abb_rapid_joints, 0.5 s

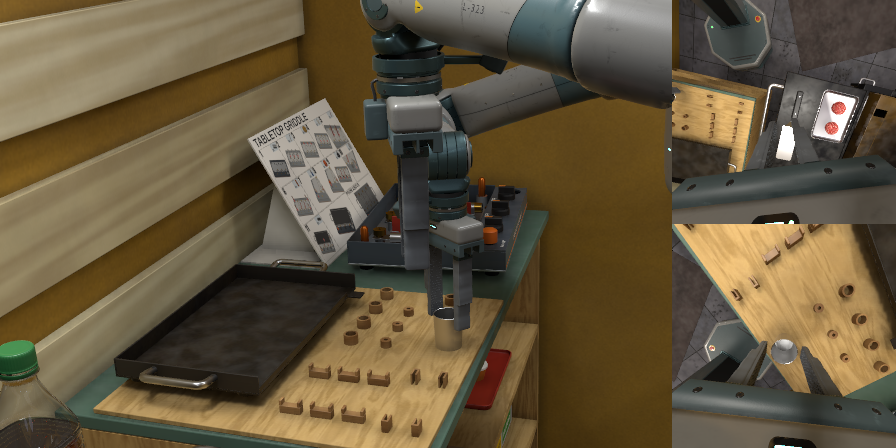R joints 66 35 -84 126 -110 95 62, 449 -124 924, 0 0 -100, 46 -89 0, 62. L joints 113 56 -98 110 106 -97 54, 542 330 1199, 0 0 -100, 0 100 0, 28. Torso joints 795. Base. Camera 629 1234 1528, -1 -95 -31, -100 3 -6
T_ROB_R: MoveAbsJ [66.3,35.3,-83.9,126.4,-110.4,95.0,62.0], vmax, fine, tool0;
T_ROB_R: g_MoveTo 61.9;
T_ROB_L: MoveAbsJ [113.5,56.3,-97.9,110.1,105.9,-96.6,53.7], vmax, fine, tool0;
T_ROB_L: g_MoveTo 27.6;
Set_torso [795.5];
Set_base [0.0,0.0,0.0];

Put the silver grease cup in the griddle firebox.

T_ROB_R: MoveAbsJ [66.9,35.2,-83.4,126.6,-109.4,95.6,62.3], vmax, fine, tool0;
T_ROB_R: g_MoveTo 35.3;
